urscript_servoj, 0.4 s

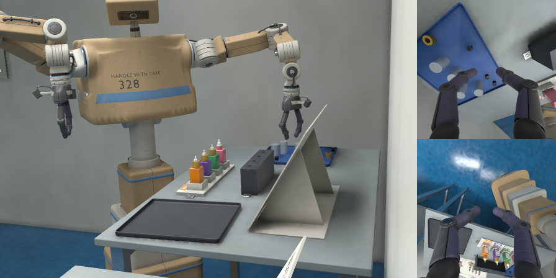R joints 140 54 -123 139 -75 25 14, 269 -325 1071, 0 0 -100, -92 40 0, 23, tips 0 -20 146, 0 20 146. L joints 122 68 -134 104 -74 9 -132, 330 474 964, 0 -1 -100, 26 -96 1, 35, tips 0 26 146, 0 -25 146. Torso joints 556. Base. Camera 1822 -567 1357, -88 41 -21, 43 90 -5
servoj([2.4479, 0.9434, -2.1405, 2.4276, -1.3152, 0.4339, 0.2414]) # right
rq_move(208) # right
set_thumb([0.000, -0.020, 0.146]) # right
set_index([0.000, 0.020, 0.146]) # right
servoj([2.1363, 1.1810, -2.3307, 1.8112, -1.2838, 0.1514, -2.3013]) # left
rq_move(185) # left
set_thumb([0.000, 0.026, 0.146]) # left
set_index([0.000, -0.025, 0.146]) # left
set_torso([0.556])
set_base([0.000, 0.000, 0.0000])

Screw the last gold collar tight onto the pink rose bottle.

servoj([2.4467, 0.9417, -2.1407, 2.4274, -1.3150, 0.4330, 0.2423]) # right
rq_move(209) # right
servoj([1.9510, 1.1990, -2.3065, 1.2594, -1.2354, 0.2381, -2.4324]) # left
rq_move(184) # left
set_base([0.000, 0.000, -0.0001])
